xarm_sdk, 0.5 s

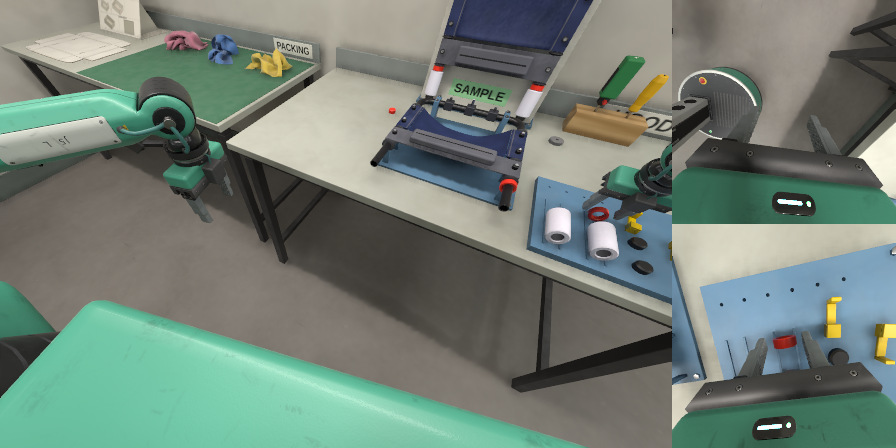R 679 -481 852, 32 -9 -94, -27 -96 0, 52. L 430 368 894, 0 0 -100, 100 -1 0, 72. Base. Head 15 51. Camera 128 20 1292, 61 16 -78, 26 -97 0
right.set_servo_cartesian([679.2, -480.8, 851.9, 180.0, -19.7, -15.7])
right.set_gripper_position(400)
left.set_servo_cartesian([430.2, 367.9, 893.5, -180.0, -0.2, 89.5])
left.set_gripper_position(557)
base.move(0.0, 0.0, 0.0)
head.move(15.0, 50.7)

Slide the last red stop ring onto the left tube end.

right.set_servo_cartesian([679.0, -480.6, 839.6, 180.0, -19.8, -15.7])
left.set_servo_cartesian([429.8, 367.8, 893.7, -180.0, -0.2, 89.5])
